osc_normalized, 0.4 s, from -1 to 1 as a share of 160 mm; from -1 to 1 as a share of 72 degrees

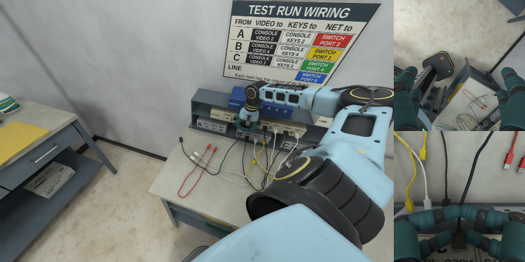R 380 -563 135, 1 -2 -100, 84 54 -1, 0, tips 19 -5 109, 19 7 109, -19 14 108, -19 -15 108. L 501 276 574, 0 0 -100, 91 -43 0, 112, tips 19 66 131, 19 -66 131, -19 -66 131, -19 66 131. Base. Head -38 45. Camera 118 -53 647, 56 -44 -71, -62 -79 0

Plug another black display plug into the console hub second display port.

[-0.002, 0.001, 0.000, 0.000, 0.000, 0.000, 0.53, 0.000, -0.168, 0.057, 0.000, 0.191, 0.088, 0.000, 0.140, 0.083, 0.000, -0.132, 0.082, 0.000, 0.000, 0.000, 0.000, 0.000, 0.000, -1.00, 0.000, 0.000, 0.000, 0.000, 0.000, 0.000, 0.000, 0.000, 0.000, 0.000, 0.000, 0.000, 0.000, 0.000, 0.000, 0.000, 0.000]
